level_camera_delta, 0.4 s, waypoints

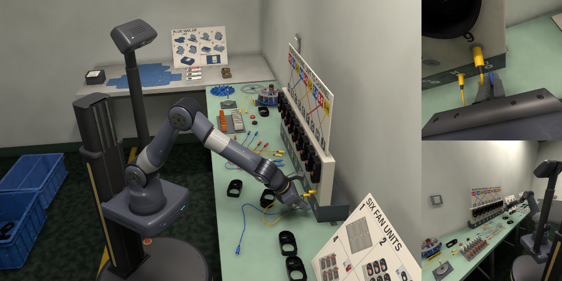R 285 908 1077, 66 75 3, 4 0 -100, 10. Base. Camera 956, -3 49 87, 100 6 0

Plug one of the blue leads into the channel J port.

R513500501500500500490
